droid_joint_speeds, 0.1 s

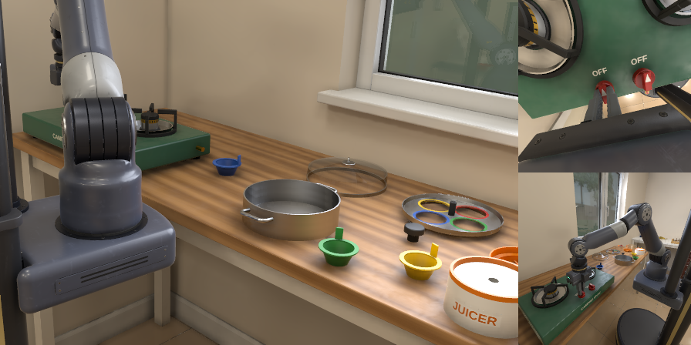R joints -69 51 57 0 72 64, 267 539 957, 0 0 -100, 10 -100 0, 11. Torso joints 508. Base. Camera -429 -919 1350, 65 68 -33, 74 -67 5

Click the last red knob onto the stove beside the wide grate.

[0.00, 0.00, 0.00, 0.00, 0.00, 0.00, 1.00, 0.000, 0.000, 0.000, 0.00]
